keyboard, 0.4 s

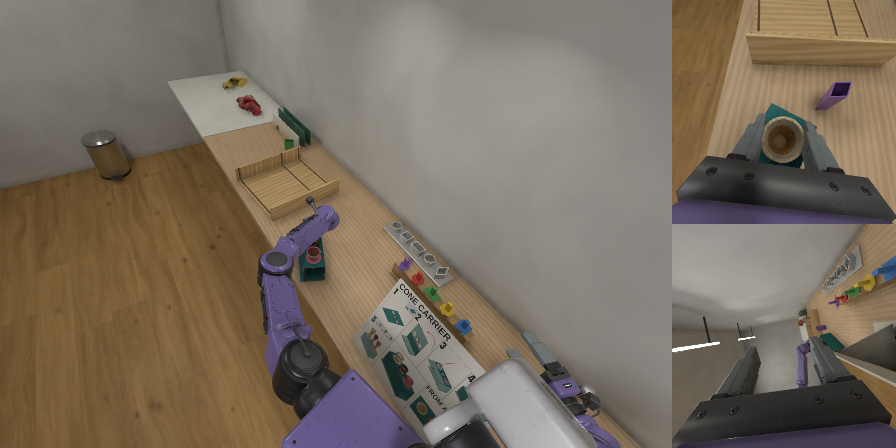R 484 690 310, -21 6 98, -1 100 -6, 70. L -43 941 922, -32 75 58, 89 2 46, 50. Base. Camera 1065, 5 71 70, 100 -7 0

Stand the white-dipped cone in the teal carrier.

L> z20
